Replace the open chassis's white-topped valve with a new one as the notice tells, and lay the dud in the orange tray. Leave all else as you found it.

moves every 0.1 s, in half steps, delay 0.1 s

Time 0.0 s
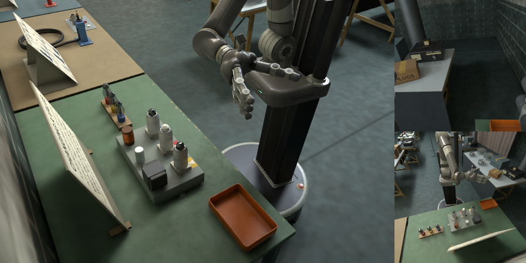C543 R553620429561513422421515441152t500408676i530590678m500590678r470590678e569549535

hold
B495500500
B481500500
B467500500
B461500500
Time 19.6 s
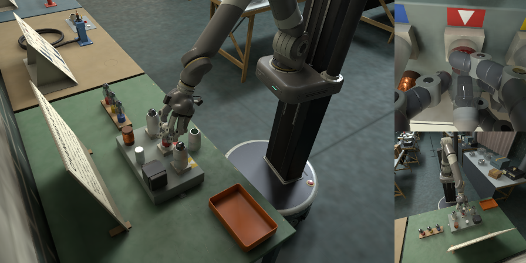C543 R476685458461589476553501415030t500478675i530496672m500531678r470504677e562561522

R500476500t500521491i500501501m500478493r500492496
R497472501t500516494i500504502m500480494r500495498
R500466500t500515494
R500468500
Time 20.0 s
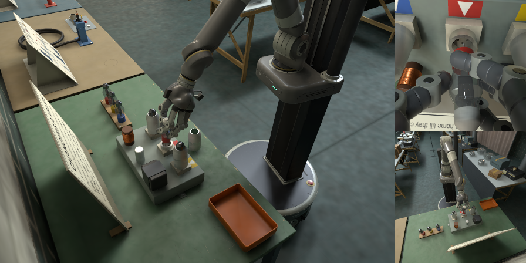C543 R476679457461589476553501416030t500478674i530498673m500532679r470505677e564559524

R500476500
hold
hold
R500500500
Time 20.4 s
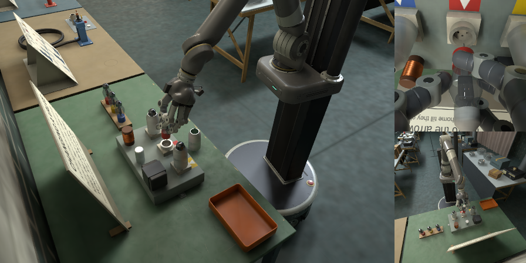C543 R476675457461589476553501415030t500478674i530500674m500532679r470505677e566558526

hold
R504498502498502499500
R521494507494506499500
R545490513488512497500
R571484513481520494500
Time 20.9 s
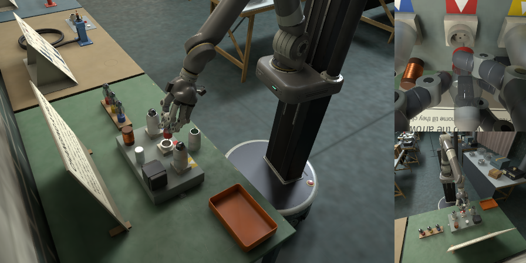C543 R479675458460588475550498414030t500478674i530500674m500532679r470505677e568557527

R586482507476526490500
R585488495476528485500t500516494i500499500m500479493r500495498
R572494479477528482500t500519492i500498499m500478492r500494497
R557500464478530480500t500522491i500497498m500476492r500492497
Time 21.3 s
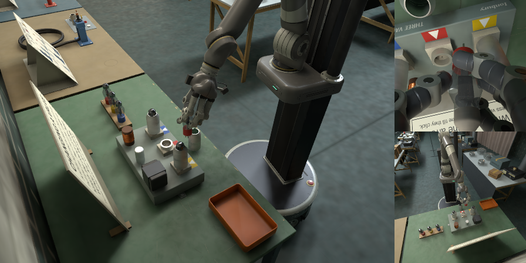C543 R497671458462586467531478408030t500478675i530499674m500532678r470505677e579551534

R548502453477530477500t500523490i500497498m500475492
R546502450478528475500i500497499
R543502451480528476500
R544502449479530478500
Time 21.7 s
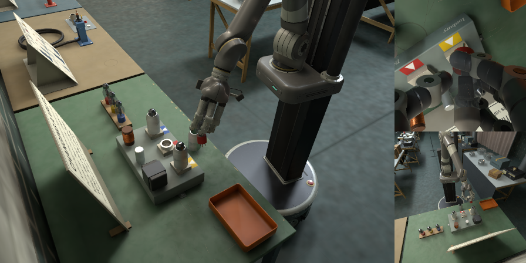C543 R508672448468586460504460409030t500478674i530496672m500532678r470505677e582551533

R544504449477530477500
R543504451477528477500
R541504450479528478500
R541506450480528476500
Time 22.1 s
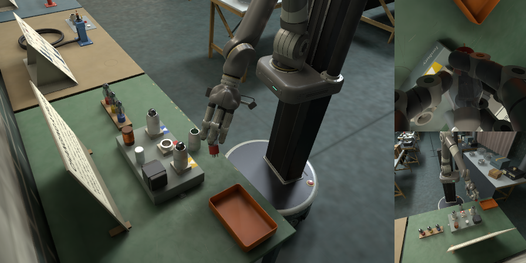C543 R517673437473584453476447419030t500478674i530495672m500532678r470505677e582551531

R539508449481528474500
R533512449483528473500
R529516447486528472500
R527518447487526470500
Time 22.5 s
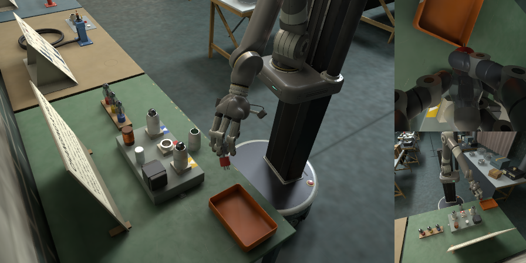C543 R526675425479582447448445435030t500478674i530495672m500532678r470505677e580553526

R524520449488526467500
R520520450490526467500e476520466
R520522448490526467500e474522465
R522522449490526467500t500522491m500474491e467524470
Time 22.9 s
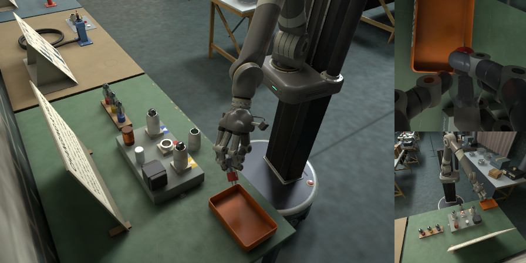C543 R531680413488582444423456453030t500478674i530495672m500532678r470505677e575557518

R519522451488526467500e464524473
R517520451487526468500e463526475
R520522450489524469500
R521522450490524467500
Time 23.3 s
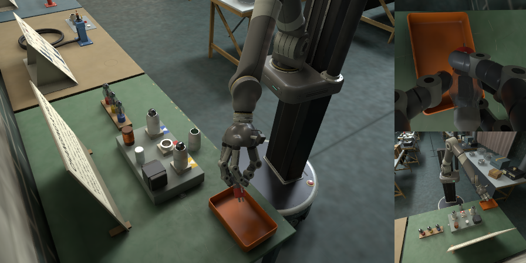C543 R535684403495580440408473471030t500478674i530495672m500532678r470505677e568563511

R518520453491524470500
R512514466492518477500
R510508478493512486500
R502502490496506494500t500520492i500501501m500475491r500494498
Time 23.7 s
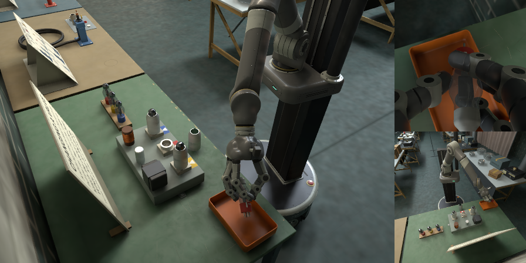C543 R540689392502576435401494489030t500478675i530495672m500532678r470505677e561569506

R501500498t500517493i500503501m500476492r500496498
Rt500514495i500504502m500478493r500498499
Rr500497499
R498502499
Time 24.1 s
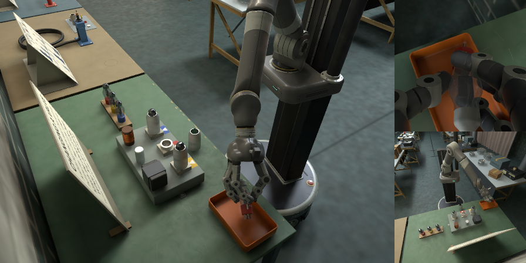C543 R540689392502576435401495491030t500478675i530498673m500532678r470505677e559570506

R497514497
R494532493
R492552492
R493564495
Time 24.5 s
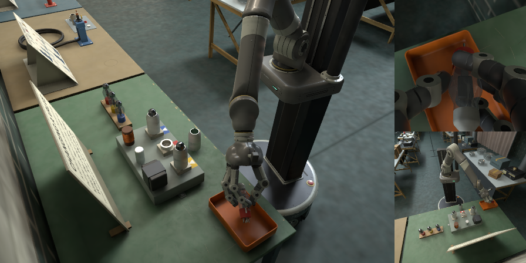C543 R539695391502576435401495491031t500478675i530499674m500532678r470505678e556573505

R494558498t500517494i500499500m500477492r500496499
R498542499t500520492i500498499m500475491r500495498
R500528500t500519492
R500518500t500514495i500499499m500481494r500497499
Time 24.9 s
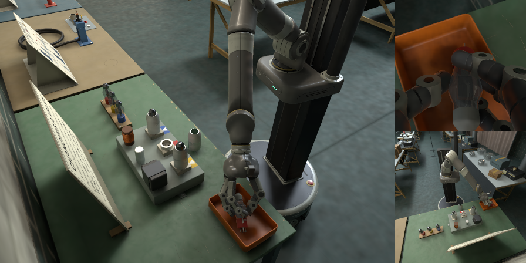C543 R538706390503576435401495491030t500478675i530498674m500532678r470505678e543583505

R500510500t500505499i500501501m500494499r500499500
Rt500499500i500502501m500501500r500501500
Rt500498500i500504501m500502500r500502500
Rt500497500i500505501m500503500r500504500
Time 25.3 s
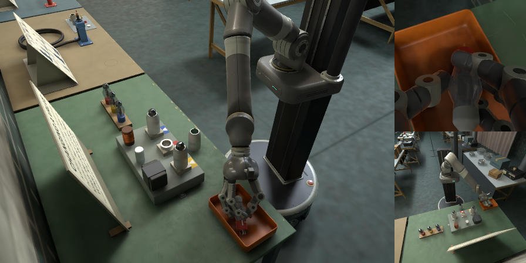C543 R538708390502576435401495491034t500476676i530499674m500533678r470506678e539587506

Rt500496500i500505501m500504500r500505500
Rt500487500i500524503m500511500r500523500
Rt500484500i500532503m500513500r500531500
Rt500488500m500509500r500525500
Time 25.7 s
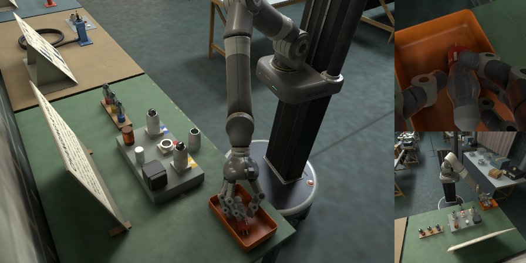C543 R538708390502576435401495491047t500469676i530512676m500540678r470518678e539587506

Rt500495500i500518501m500502500r500513500
Rm500496500
Rm500494500
Ri500502500m500493499
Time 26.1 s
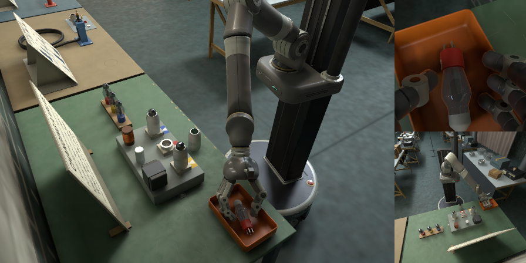C543 R538708390502576435401495491060t500461676i530535678m500544678r470536678e539587506

Rm500494499
Rm500496500
hold
hold
R500478500
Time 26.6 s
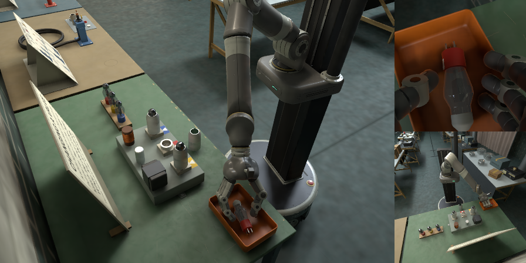C543 R538708390502576435401495491053t500461676i530536678m500537678r470536678e539587506

R499450502
R497418507501498503500
R490398518502494510500
R473402536505486519500
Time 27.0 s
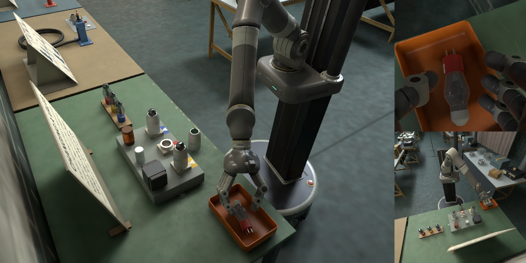C543 R538698391502576435401495490053t500461676i530536678m500537678r470536678e550577505

R458424558507480529500
R451442568507476534500
R450450570507474534500
R448458571509474534500
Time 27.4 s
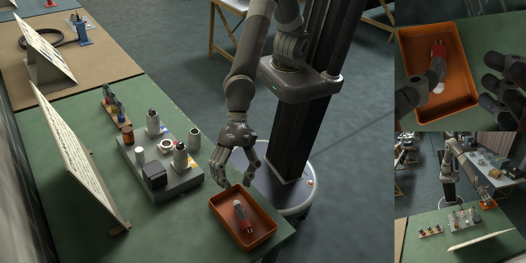C543 R530680402496578437406476476053t500461676i530536678m500537678r470536678e566563513

R447462573512474533500
R447466573512474533500
R445472577513474532500
R444476580515472531500
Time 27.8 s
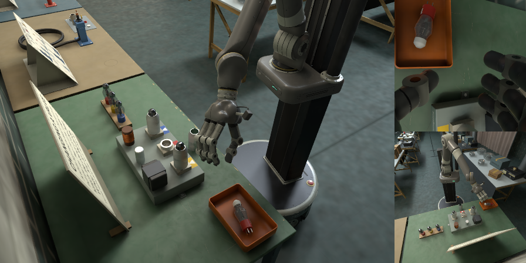C543 R519671417487580441422455457053t500461676i530536678m500537678r470536678e571556524

R441480581515472531500
R441484581516472529500
R442488584519472528500
R439490585519472528500
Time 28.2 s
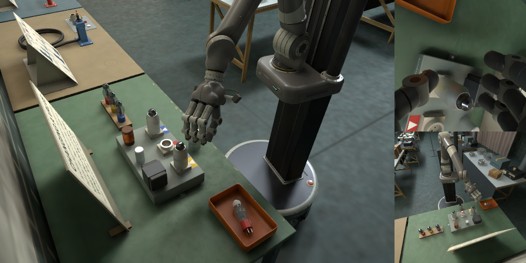C543 R506666435481582446445446437053t500461676i530536678m500537678r470536678e574553532

R439492585517472527500
R439494587519472528500
R436494588519472528500
R433496589519474526500
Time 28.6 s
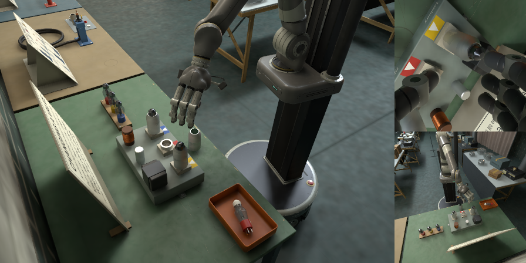C543 R492664455474584452473446420053t500461676i530536678m500537678r470536678e575552539

R429500594520474524500t500503500i500497500m500497500r500497500
R424504596519474521500t500506499i500498500m500497499
R421506597518476519500t500503500i500497500m500497500
R422510595517478516500t500507498i500497499m500496499r500496499
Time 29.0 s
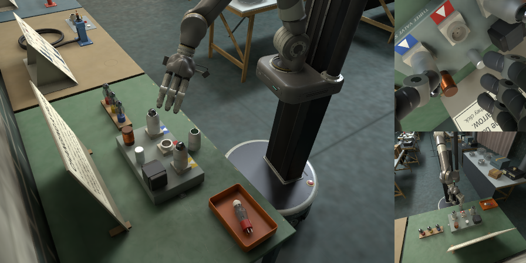C543 R476664476468585458501456410049t500463676i530535678m500535678r470535678e572552544

R421514592517480512500t500500501i500501500m500501500r500499500
R421516592518482510500i500500501m500500501r500501500
R419518591518482510500t500498501m500501501r500501501
R419518591516482509500r500501500
